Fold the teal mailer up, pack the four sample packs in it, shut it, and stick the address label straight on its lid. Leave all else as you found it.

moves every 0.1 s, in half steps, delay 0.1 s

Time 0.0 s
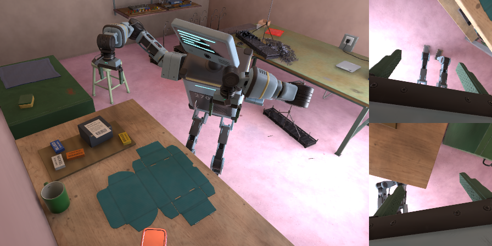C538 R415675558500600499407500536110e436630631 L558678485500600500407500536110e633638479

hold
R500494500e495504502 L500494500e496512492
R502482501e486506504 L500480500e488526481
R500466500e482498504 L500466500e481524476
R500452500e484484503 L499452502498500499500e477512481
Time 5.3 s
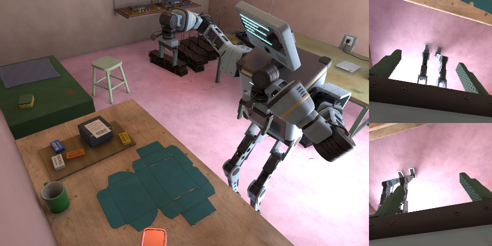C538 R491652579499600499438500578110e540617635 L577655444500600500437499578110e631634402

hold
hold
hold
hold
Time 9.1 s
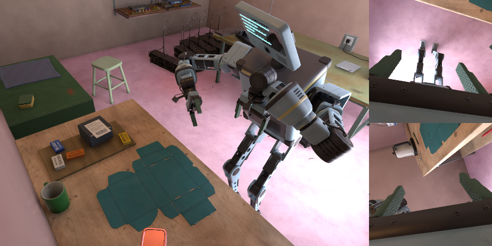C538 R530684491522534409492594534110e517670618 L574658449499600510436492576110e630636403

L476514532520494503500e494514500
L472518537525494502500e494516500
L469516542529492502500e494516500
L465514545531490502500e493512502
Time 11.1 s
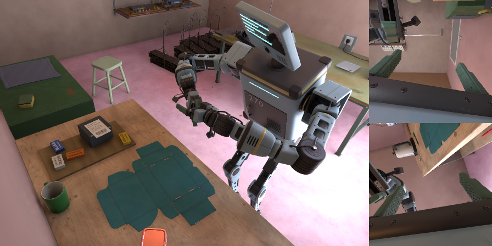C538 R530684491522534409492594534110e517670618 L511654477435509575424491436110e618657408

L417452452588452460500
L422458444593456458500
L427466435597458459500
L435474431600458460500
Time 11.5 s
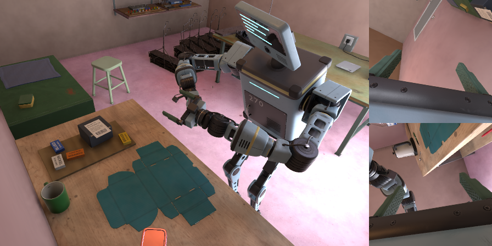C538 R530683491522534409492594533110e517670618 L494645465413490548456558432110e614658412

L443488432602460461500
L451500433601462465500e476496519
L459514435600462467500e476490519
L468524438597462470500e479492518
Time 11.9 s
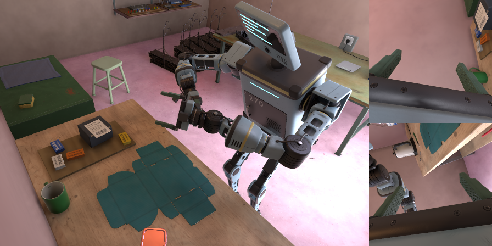C538 R530684491522534409492594533110e517670618 L484646450401493512491599486110e609657416

L479538444592462472500e481496519
L488548449589460474500e481496519
L498554457584458476500e481494519
L506562464578458476500e484492516
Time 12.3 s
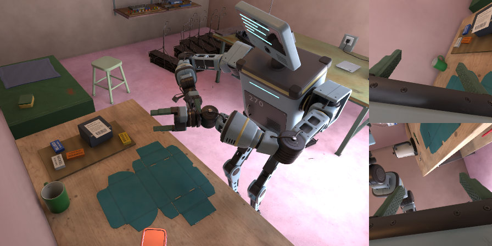C538 R530684491522534409492594534110e517670618 L481656439402514484504586551110e605656419

L512560470573458479500e484490516
L519562477568458479500e484492516
L525560483562458479500e487492514
L530556487555458481500e490488511
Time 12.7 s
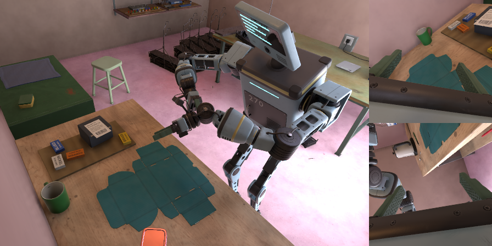C538 R530683491522534409492594533110e517670618 L485669434415541468492550586110e602655422

L533554490550460483500e493488508
L534548493544462483500e493488508
L534542493539464484500e494488506
L534538495535466485500e496488505
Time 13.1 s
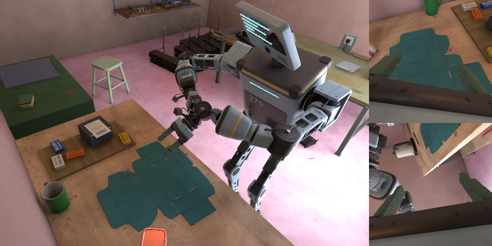C538 R530684491522534409492594534110e517670618 L492680432431562464470521593110e601652424

L534532495530468487500e497488503
L531526496525470489500e499488502
L530526498522472491500e500492500
L525518500520476492500e499492502
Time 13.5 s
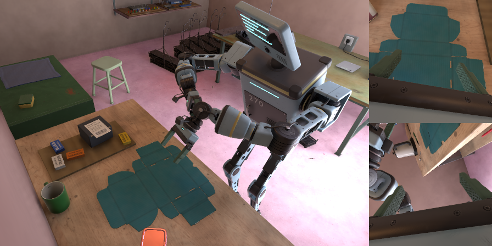C538 R530683491522534409492594533110e517670618 L499686432445575463450506586110e601650424

L522516499516480491500e499494502
L517510500511484493500e499494502
L515510501508488494500e500496500
L510502501508492496500
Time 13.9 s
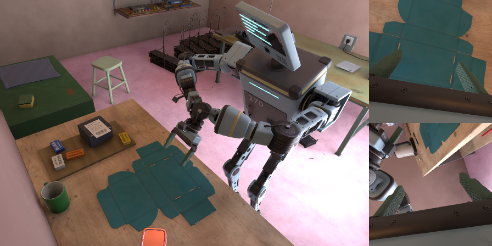C538 R530683491522534409492594533110e517670618 L503688432453581464440501580110e600649424

hold
hold
L500502500
hold
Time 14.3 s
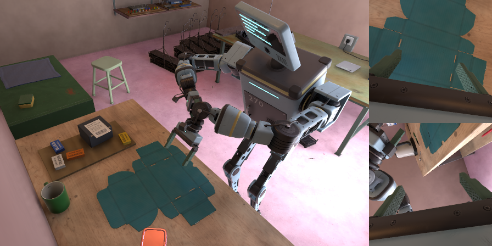C538 R530683491522534409492594533110e517670618 L504689432455582465438500579110e600649424

hold
hold
Re504512499
Re509528499
Re510540495
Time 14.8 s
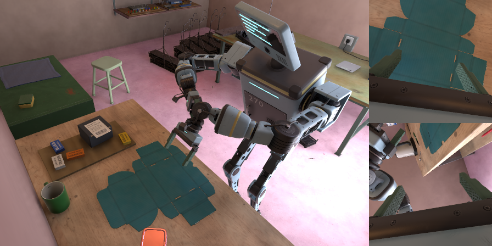C538 R530683491522534409492594533110e518673618 L504689431455582465438500579110e600648424

Re511544493
Re513546492
Re516550491
R503502499e520556486
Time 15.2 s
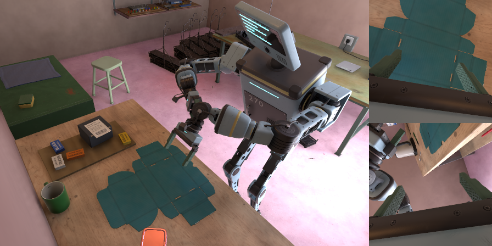C538 R530683491522534409492594533110e521683616 L504689432455582465438500579110e600649424

Re521558482
Re522560478
Re526564473
Re530564468
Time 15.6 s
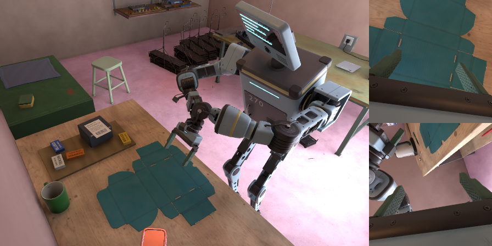C538 R530684491522534409492594533110e526696611 L504689432455582465438500579110e600649424

Re532564462
Re534564457
Re536562451
Re537558447
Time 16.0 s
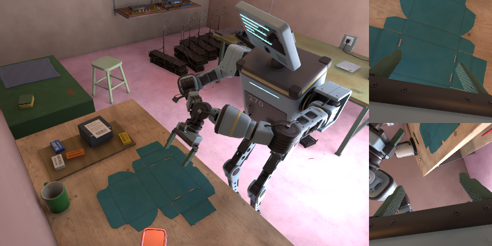C538 R530684491522534409492594533110e533710602 L504689432455582465438500579110e600649424

Re539554442
Re531540452
hold
hold
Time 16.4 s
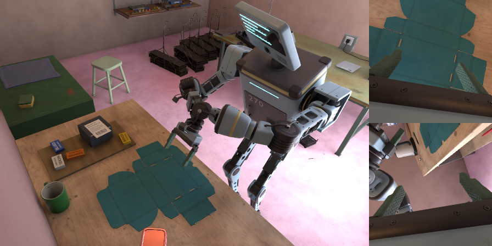C538 R530684491522534409492594533110e540718593 L504689431455582465438500579110e600649424

hold
L496516494
L489534490
L481562483
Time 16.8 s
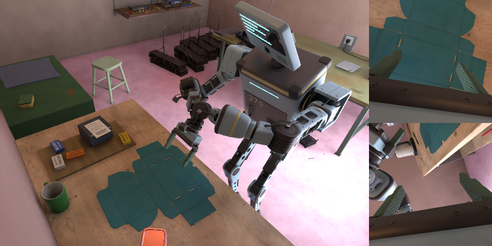C538 R530683491521534409492594533110e540718594 L503691431455582465438500579110e600651425

L476578477500498500483
R500500500 L477586475
L477578480499500502472e488534521
L484562486
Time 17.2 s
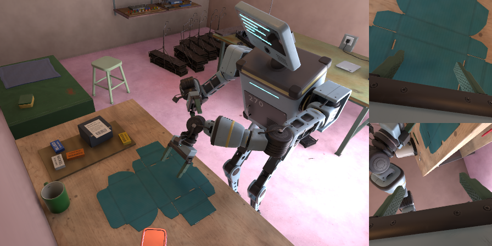C538 R530683491521534409492594533110e540718594 L498708426456582465438500578086e597660429

L490544492
L496532494
L497520497
L498510499
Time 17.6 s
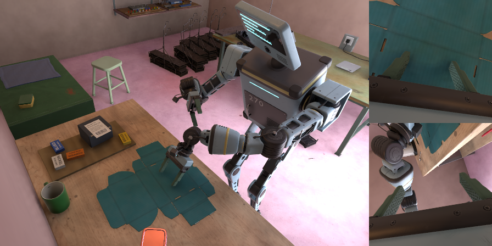C538 R530684491521534409492594533110e540718594 L496717424455582465438500578079e596663431

L500506500
hold
hold
R506512500496500499500 L503506503
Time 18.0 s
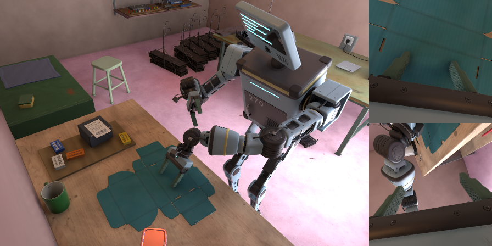C538 R530683491521534409492594533110e540718594 L496717424455582464438500578079e596663431

R515524499492500497497 L510506508
R528542499489502496500 L523508519
R537558498484502497483 L535510527
R542570500480502497500e607542526 L547510535
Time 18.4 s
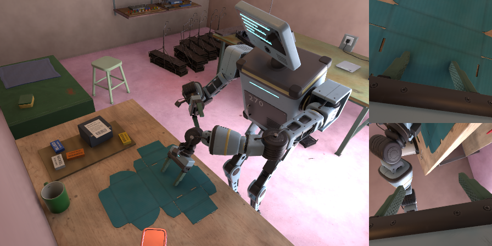C538 R535692490522526406494597525093e552724598 L500717428454581464438500579079e599664428

R540576499478502497480 L555510542e524500466
R530580498479502495500 L560512546
R518580496479502495480 L560512548
R508574496480502495500 L560512548
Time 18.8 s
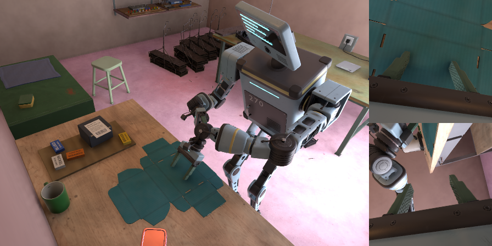C538 R542709490521509403498600509059e574729602 L511717436453580463438500579079e604664421

R501562496484502497481 L560512546504498495500
R499542497490502499500 L559512544e515504486
R500522500 L553514542e513502487
R500508500498500499500 L541514533
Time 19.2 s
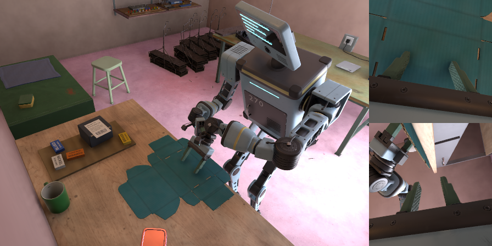C538 R542718489520500402500600500040e582731601 L522717445454581463438500578079e608664418

L530514523503500497500
R498500499 L519514513
hold
hold
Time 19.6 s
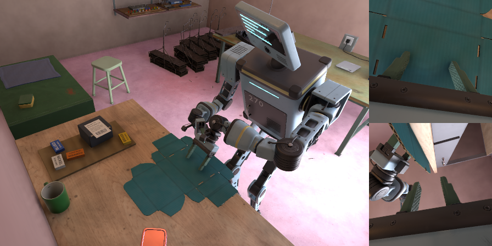C538 R542719489520500402500600500040e582731601 L526717448454581463438500579079e608664417

hold
R492500493
R482500485500498500500
R469500474500496500500
R459502467500496500500
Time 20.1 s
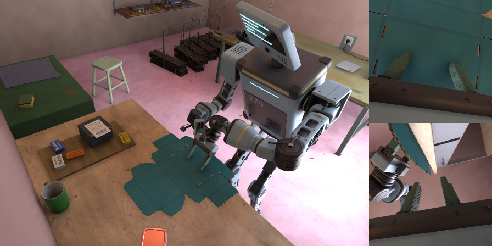C538 R539719487521500402500600500040e577731598 L526717448454581464438500578079e608665417

R454502463500496500500
R453500465500496500500 L504512501
R463500472502496501500 L504506501
R475500481502496501469 L504496499503498497500
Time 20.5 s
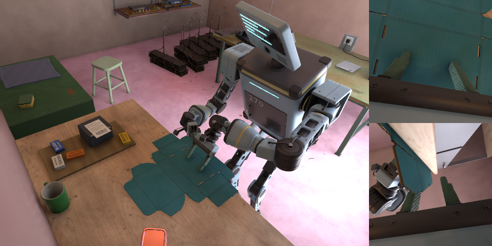C538 R529719480524500403500600500040e567732589 L526717448454581464438500578079e608664417

R487500489 L508478494508494494500
R495500496500500500467 L513456486517486493500
L521444471532474488500
L528444457544464481500
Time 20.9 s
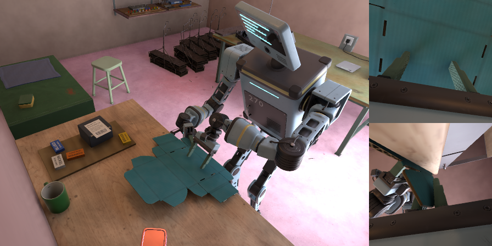C538 R527716478526498403499600498005e565731587 L528710446460586468432496573079e610662415

R502520501504502499500 L531448447552456478500e526480475
R505516504501502503500 L532450443557450475500e527482477
R511506506497500509500 L535448442559450476500
R518494510492500516500 L537448443559450476500
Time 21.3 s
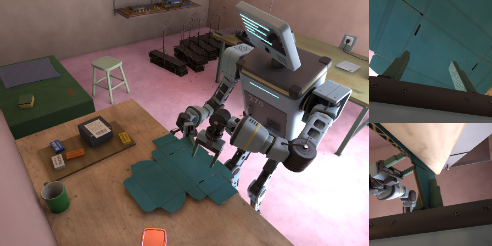C538 R527716478525496403495600495003e567732587 L535699435482598496410486542079e616658410

R520482511484500522500 L538450443557450475500
R518474510478500526500 L538448445557450475500
R516474508478500526500 L537448447559452476500
R516476508478500526500 L535448448559450476500
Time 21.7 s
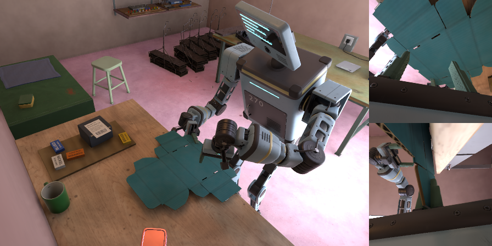C538 R531712480526489404479596483003e572733587 L543688423495594534400494500079e620657407

R514478507476500528500 L532442456557450475500
R515480505476500528500 L529434465557452475500
R513480505478500526500 L526426475559452476500
R513480505478500526500 L524422481559450476500
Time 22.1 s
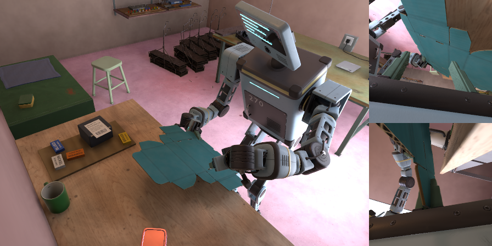C538 R534707482529479407460586468003e575733585 L550674414490572569408520466079e623656405

R513480505476500526500 L523422483557450475500e544508477
R511480504476500528500 L520426484555454476500e551512475
R511480504478502528500 L517438487546462482500
R511482504478502526500 L512454489535472485500
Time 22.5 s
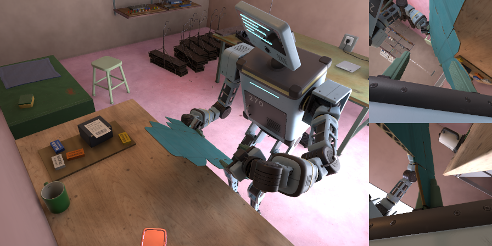C538 R537703483534470411444569455003e577734581 L555658410472543586430551451079e633659400

R509482503479500524500 L506472494520484490500
R508484503481500523500 L503490499510492497500
R506488502485500518500
R504492501490500511500 L500502500
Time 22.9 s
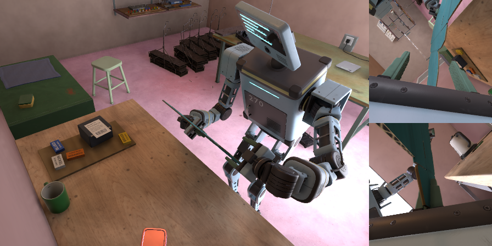C538 R539700483539464416433551447003e577734578 L556653409464533587438562451079e637661399

hold
hold
R502500501500500500500
hold
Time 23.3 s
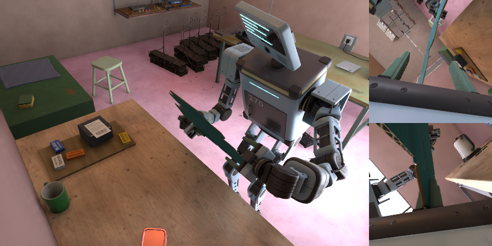C538 R539699484541463417431547445003e577734577 L556653409464533587438562451079e637661399

R500500500 L499500502
L494504511497500501500
L490510522496500505500
L482518540496500507500
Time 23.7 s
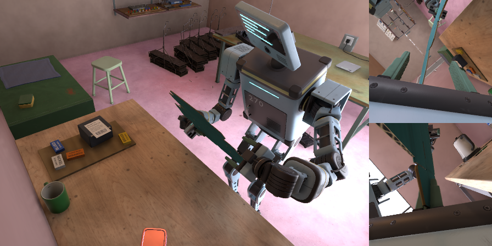C538 R539699484541463417431547445003e577734577 L555653410464534587438560450079e637662399

L474524557496500507500
L471528566
L470528568497500501496
L472526562
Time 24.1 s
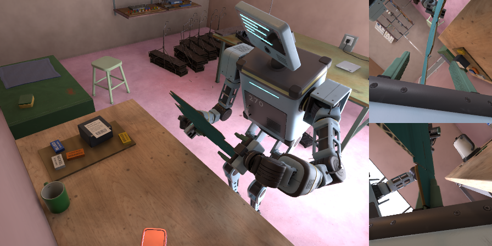C538 R539699484541463417431547445003e577734577 L550658423463535586435556449079e637668400

L478522552500500500474
L485516537
L490508522502500501460
L494504511500500500460
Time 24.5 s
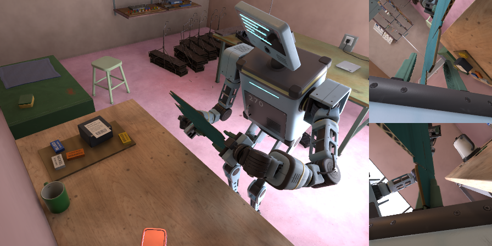C538 R539699484541463417431547445003e577734577 L545663433463535586435556449043e635671401

L499502504500500500464
hold
hold
R500500500497500501500
